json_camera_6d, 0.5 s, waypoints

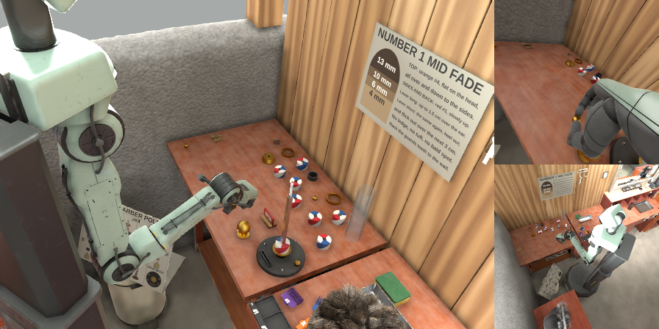R -42 147 1387, -20 65 73, 66 -46 59, 5, tips 22 38 128, 24 70 131, 8 53 78, -13 51 70. Base. Camera 1836, 5 -77 -64
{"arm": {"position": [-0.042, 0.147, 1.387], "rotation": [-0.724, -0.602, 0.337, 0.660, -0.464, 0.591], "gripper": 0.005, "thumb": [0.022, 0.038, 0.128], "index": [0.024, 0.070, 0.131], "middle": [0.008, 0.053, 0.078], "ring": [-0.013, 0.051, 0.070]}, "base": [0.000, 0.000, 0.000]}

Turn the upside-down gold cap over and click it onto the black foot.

{"arm": {"position": [0.026, 0.230, 1.211], "rotation": [-0.292, -0.765, 0.574, 0.950, -0.162, 0.267], "gripper": 0.000, "thumb": [0.023, 0.041, 0.127], "index": [0.025, 0.066, 0.130], "middle": [0.008, 0.053, 0.078], "ring": [-0.013, 0.050, 0.070]}, "base": [0.000, 0.000, 0.000]}
